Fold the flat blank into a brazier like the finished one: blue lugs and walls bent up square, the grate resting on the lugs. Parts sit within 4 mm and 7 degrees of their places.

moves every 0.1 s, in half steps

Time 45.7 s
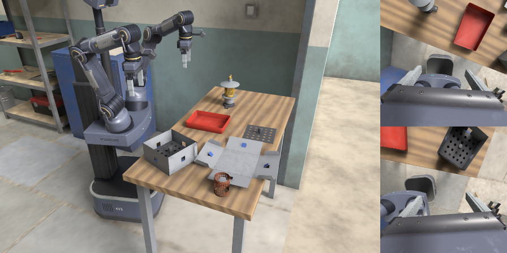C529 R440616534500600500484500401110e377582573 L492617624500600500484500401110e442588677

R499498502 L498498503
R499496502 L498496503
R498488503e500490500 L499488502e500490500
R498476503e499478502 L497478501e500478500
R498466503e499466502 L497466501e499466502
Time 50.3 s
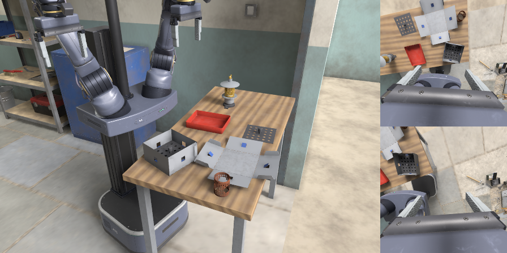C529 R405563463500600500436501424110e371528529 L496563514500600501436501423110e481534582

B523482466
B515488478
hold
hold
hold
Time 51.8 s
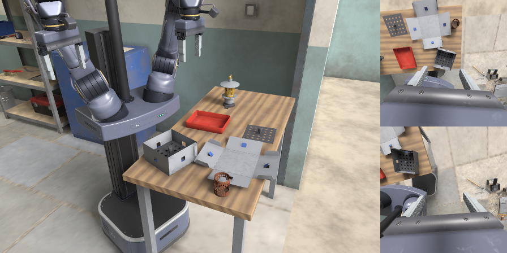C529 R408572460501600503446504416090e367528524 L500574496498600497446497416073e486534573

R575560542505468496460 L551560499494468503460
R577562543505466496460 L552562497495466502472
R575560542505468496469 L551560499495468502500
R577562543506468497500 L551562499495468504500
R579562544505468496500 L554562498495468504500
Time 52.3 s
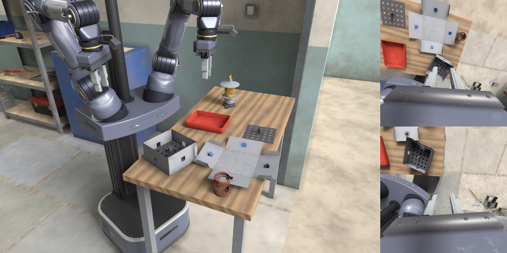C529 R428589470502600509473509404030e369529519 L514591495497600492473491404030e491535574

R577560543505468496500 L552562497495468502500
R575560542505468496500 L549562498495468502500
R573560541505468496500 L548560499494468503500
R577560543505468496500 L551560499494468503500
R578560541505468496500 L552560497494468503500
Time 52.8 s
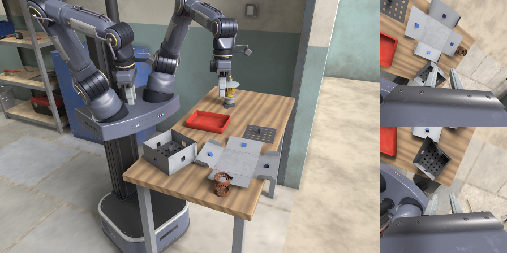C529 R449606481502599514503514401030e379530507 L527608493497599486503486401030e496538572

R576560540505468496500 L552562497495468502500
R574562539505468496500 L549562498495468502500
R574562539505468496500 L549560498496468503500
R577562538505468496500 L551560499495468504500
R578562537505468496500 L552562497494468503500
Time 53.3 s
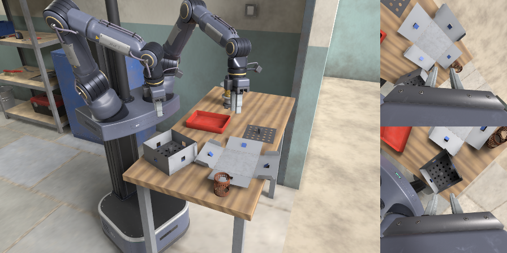C529 R470623491500598519533518407030e399535493 L541625492499598482533483407030e502544567

R576562536505468496500 L552562497495468502500
R574562532505468496500 L549560498495468502500
R576564533505468496500 L549562498495468502500
R574566532505468496500 L550562496494468503500
R575566530505468496500 L550560496494468503500
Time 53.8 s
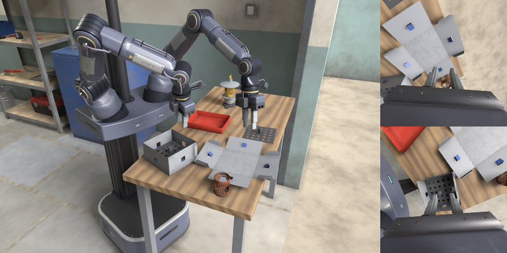C529 R490641499496597523559521422030e423547484 L555642491503597477559480422030e509553561

R575566530505468496500 L549562498495468502500
R571566528505468496500 L546562496495468502500
R571570528506468494500 L545566498495466502500
R564572524504468493500 L540566495494468503500
R560578524503468495500 L533572493494468503500
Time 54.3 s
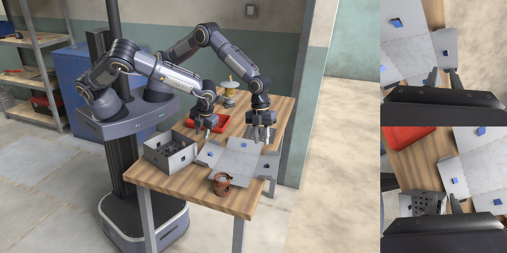C529 R510660507492596526581522445030e445567483 L568660489507596474581479445030e516565555

R549580518505468496500 L525576491496468503500
R537578516505470496500 L517576491496468503500
R521562512502480497500 L507562492497480501500
R511540509 L500540496
R503516504 L497516498
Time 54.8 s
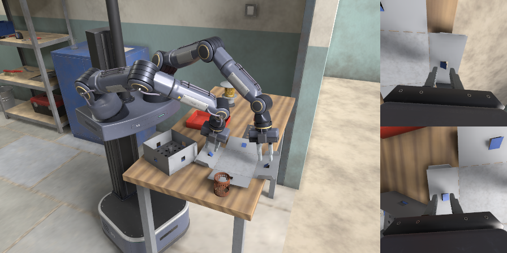C529 R519678510488596527591521464030e458583486 L573678487511596474591480463030e519578549

L497504498498500499500
hold
R498498499
hold
hold
R496498500 L496496503
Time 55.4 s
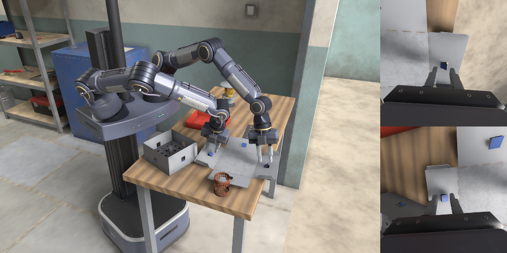C529 R519679511489596527591521463030e458584486 L573679487511596473591479464030e519578549

hold
hold
R497498501
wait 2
R497512498 L498512495
R496526495501500498500 L501526489
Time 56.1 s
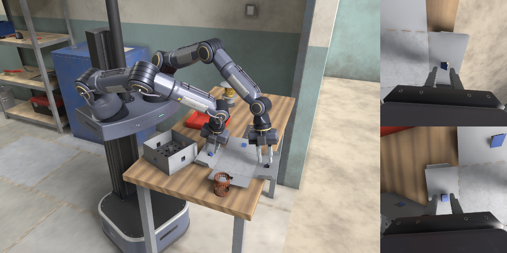C529 R519680510489596527591521463030e458584486 L572680486511596473591479464030e519579548

R497526496 L502526492
R498514499500500500470 L501512498500500500470
R496504503 L499504502
R496500503
hold
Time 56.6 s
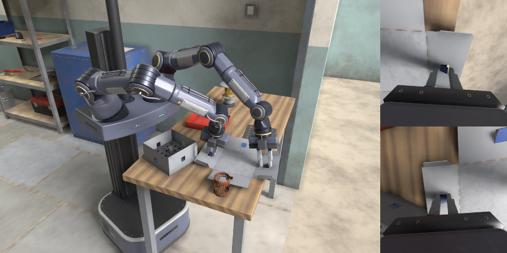C529 R519683510489596527591520464011e458586485 L573683485511596473591479464019e520583547

hold
hold
hold
R497506501 L496504503501502498500
R500502500502502505500 L494500503
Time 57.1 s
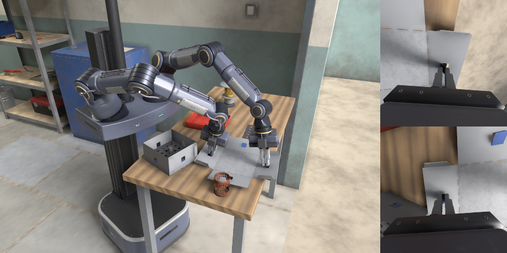C529 R519682510490596527591520464006e458586485 L573682486511596473591479464006e520582547

R504500497503502506500 L489498503500500496500
R506500497 L485498506498500495500
R506502497502500505500 L485500506498502492500
R506504497502500508500 L485502506498502492500
R504504497
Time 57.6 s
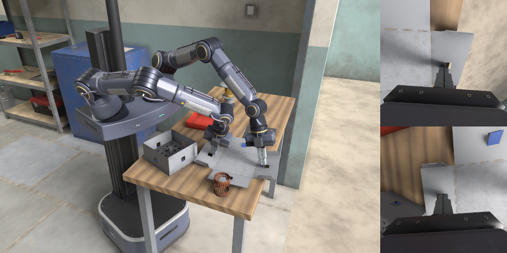C529 R521681509485595529590525464001e460589487 L571681486515595472590475464001e517578548

R503504499 L493502505
R506504506 L496502511
R510504515 L501502519
R518504529 L508502532
R524504539 L513502542
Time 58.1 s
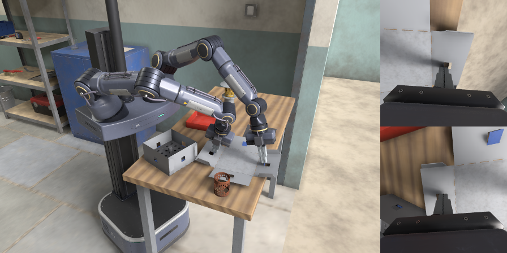C529 R523681513484594529590526464001e462591489 L573681490516594471589474464001e518576549

R527504542 L516502545
R524504539 L513502542
R519504531 L510502535
R515504522499500497519 L504502525502500501519
R509504512 L498502515
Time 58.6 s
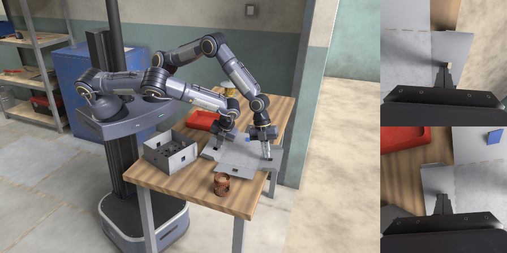C529 R528681521484594529590526464001e466593496 L577681498516594471590473464001e522574555

hold
R501502503500500500500
R497498501
hold
R498494499498502499510 L499494502500502500510
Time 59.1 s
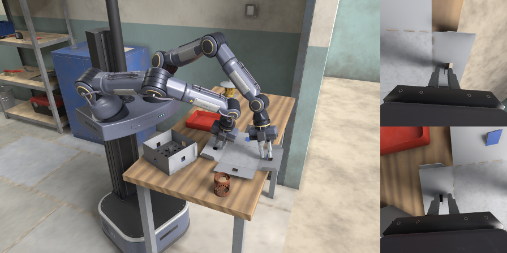C529 R529682521484594529590526464026e467593496 L576682499516595472590474464027e522574555

R500476491497508498500 L497476510502508501500
R499460481494518499500 L497458521506518501500
R483456461486538497500e466444470 L511456543514538503500
R468464439478556495500 L527466563522556505500
R468478425476562494500 L527478575524562506500
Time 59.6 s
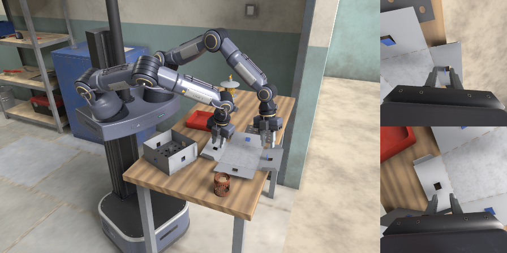C529 R525673511495598520574517435029e460581491 L580673509505598480574483434030e526571561

R479488418476566494500 L516486582527564506500
R503494417476566494500 L492494585526564507500
R525496418476566494500 L470498582524566506500
R548498430478566490500 L448498572522566510500
R562502443480564487500 L433500559521566512500
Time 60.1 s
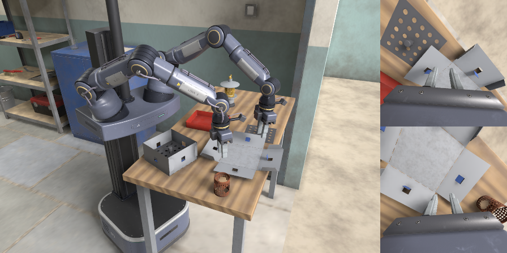C529 R531672490508600498523496403029e458573494 L574672530492600502523504403030e528569568

R569508454480564487500 L428508547520566513500
R563516464480566487500 L432516536520566513500
R543526476480566487500 L452524524522566514500
R518528487482560488500 L475528516520560513500
R505520496487538490500 L489518508511538509500
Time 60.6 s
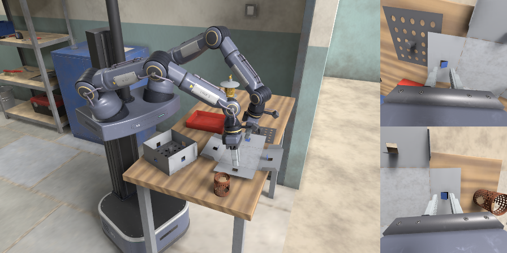C529 R543678483511596475466480408029e468581507 L562678537488596526465520409030e527569564

R500506500494514494500
hold
hold
R496514495502500501500 L496516503501498498500
R492528493 L497532505
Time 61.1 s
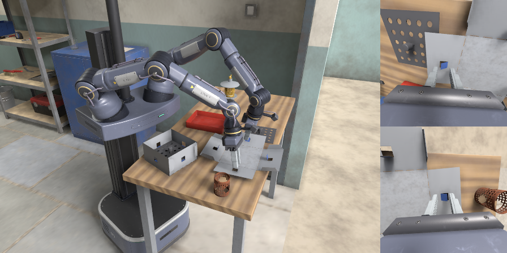C529 R543680482512596474463479409029e469583509 L562680538488596527464521409030e527570563

R492526493 L497530505
R495514497500500500470 L498516503500498500470
hold
R496502500 L499500502
hold
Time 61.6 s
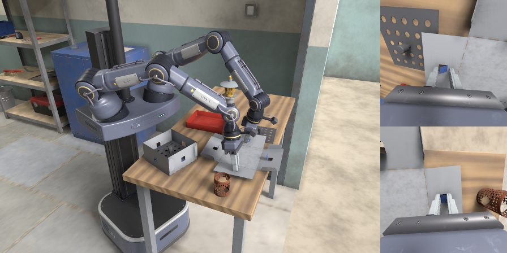C529 R542683481512596474463480409016e470585508 L562684538488596527464521409027e528573563

hold
R496508500
hold
R496508500498498503500 L498506499503500499500
R498504503496498503500 L497502496505500498500
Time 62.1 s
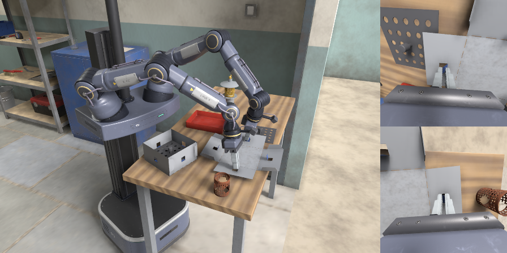C529 R543682482512596474463480409006e469585508 L562682538488596527464521409006e528573563

R498500508495498504500 L495500493
R500500512494498503500 L494500490504498497500
R500502512494498503500 L494502490506498497500
R500504512494498503500 L496504491507498495500
R500506509
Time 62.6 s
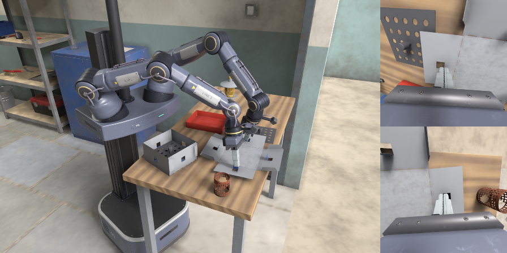C529 R543681484510595470464475410001e471584511 L561681536490594532465526410001e526574560

L497504494501500498500
R497506505499500502500
R497506505499500502519 L497504494500500500519
hold
hold
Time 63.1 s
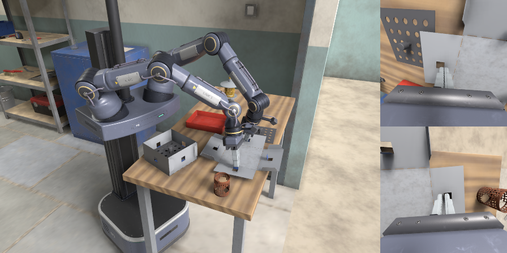C529 R543681484510595469464474410006e471585512 L561681536490594532464527411001e525574559

R499502502
hold
hold
R496496503500500500540 L497494501498500499540
R493486505504500500540 L502484497496500500540
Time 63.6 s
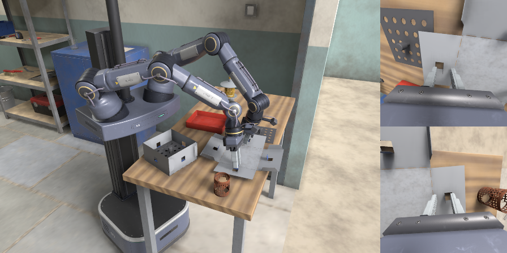C529 R543681485509595469464474410041e471585513 L561681535490594531465526410041e525574559

R484474507509500500540 L508476493492500498540
R475476504513500501540 L521478496488500498540
R467486502515502502540 L528486499483502497537
R463494497517502503500 L535492503481502496500
R461498496519502504500 L535498503481502496500
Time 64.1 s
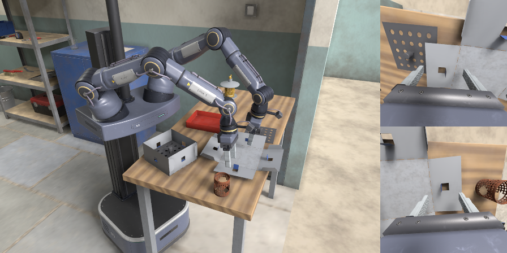C529 R537677485508598480464484408075e467578506 L567678534492598520464516408100e528570565

R463504497519502504500 L531502501481502496500
R469508499517500503500 L526506503483502497500
R479506500512500502500 L514506503489500499500
hold
L498498499
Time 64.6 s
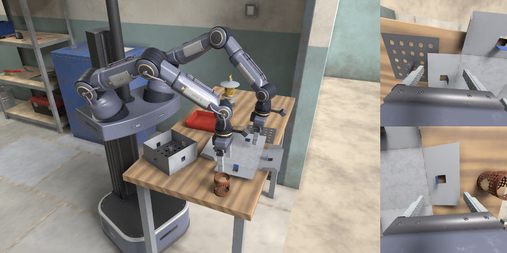C529 R531679485505600492463495407099e463577499 L573679535494599509464506407100e531571570

hold
R498502499 L497500501
R498520499499500497500 L498518499
R497538496 L500534500498502499500
R497542498 L500538500
R499532502500500500482 L498530499501500498482
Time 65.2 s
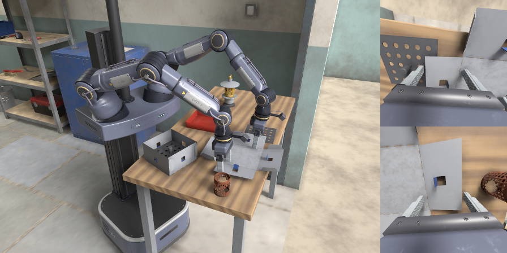C529 R531685484506599492463495407099e464581499 L573685535494599508463505407100e533574569

R501518507 L495520493
R502518513 L492516489
L492518489502500501500
R502518513497500501500
hold
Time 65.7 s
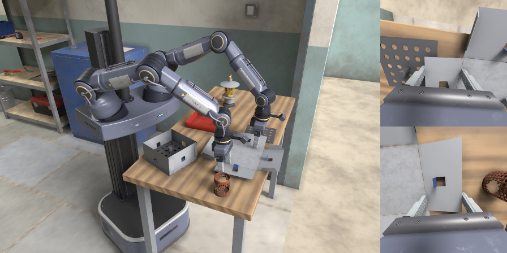C529 R531686484507600493462496408085e464582498 L574686535495600507463505407087e533576569

R503518515495498502500 L488516489504500500500
R503514515485498506500 L488512489514500496500
R503508515475498511506 L486506488524500493500
R503506515468498512500 L487504486531500490504
R505506516468498512500 L487504486533500491500
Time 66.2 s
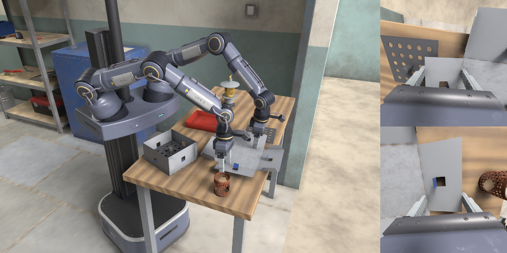C529 R531684485502598481463483409085e467581505 L574684535500598519464518409087e529576563

R505506516468498512500 L487504486533498491500
R503506515471498511500 L487504486528498491500
R501506507492498502500 L491504495508498498500
R497504498515498494500 L494504506486498508500
R497510498529498489500 L494510503472498514500
